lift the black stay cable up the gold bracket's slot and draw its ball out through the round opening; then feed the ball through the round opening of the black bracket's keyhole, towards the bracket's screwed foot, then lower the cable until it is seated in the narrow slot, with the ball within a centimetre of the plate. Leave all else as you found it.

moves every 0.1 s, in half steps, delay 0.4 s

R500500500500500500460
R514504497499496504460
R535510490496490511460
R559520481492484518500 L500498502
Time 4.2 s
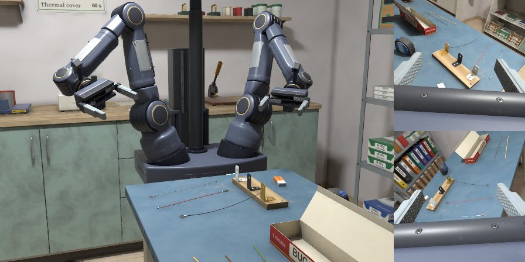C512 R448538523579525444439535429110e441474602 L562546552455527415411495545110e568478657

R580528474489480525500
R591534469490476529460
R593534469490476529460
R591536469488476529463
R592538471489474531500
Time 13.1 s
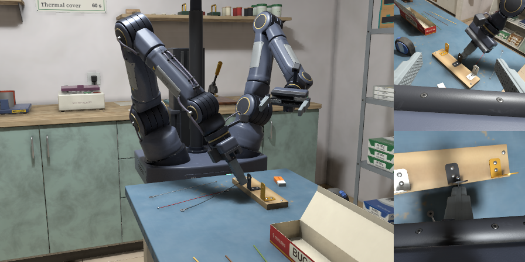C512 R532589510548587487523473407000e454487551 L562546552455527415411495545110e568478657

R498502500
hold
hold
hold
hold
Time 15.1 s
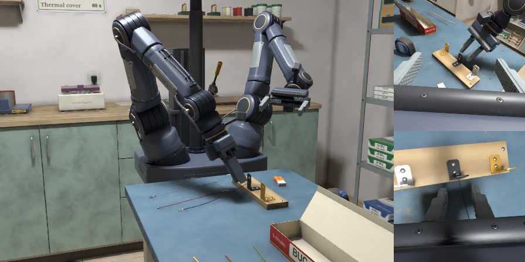C512 R529586510548587486522473406036e452486552 L562546552455527415411495545110e568478657

R489466505500498500500
R495486503
hold
hold
hold
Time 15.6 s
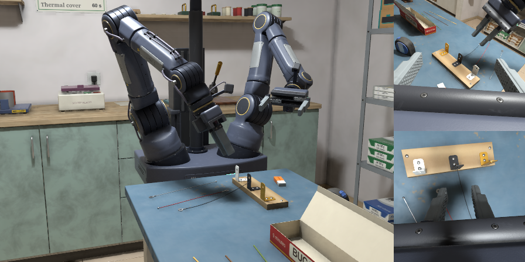C512 R521568513548587486522473406036e441481566 L562546552455527415411495545110e568478657

hold
hold
R500500500
hold
hold
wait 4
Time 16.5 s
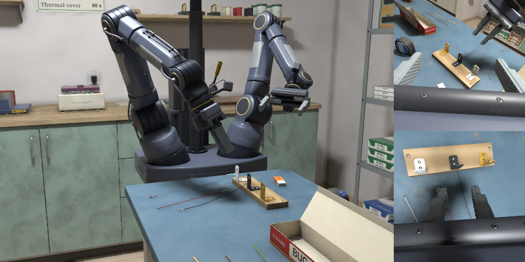C512 R521568513548587486523473407036e441480567 L562546552455527415411495545110e568478657

hold
hold
hold
hold
hold
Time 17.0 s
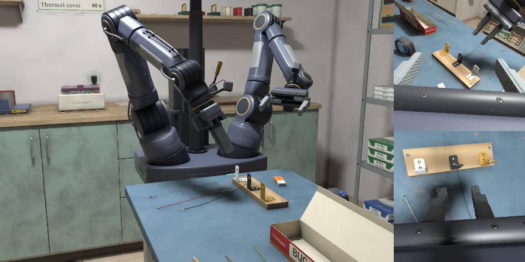C512 R521568513548587486523473407036e441480567 L562546552455527415411495545110e568478657

hold
hold
hold
hold
hold
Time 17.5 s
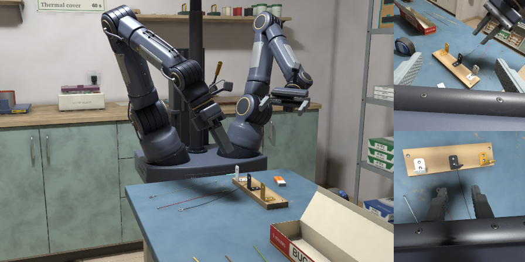C512 R521568513548587486523473407036e441480567 L562546552455527415411495545110e568478657

done
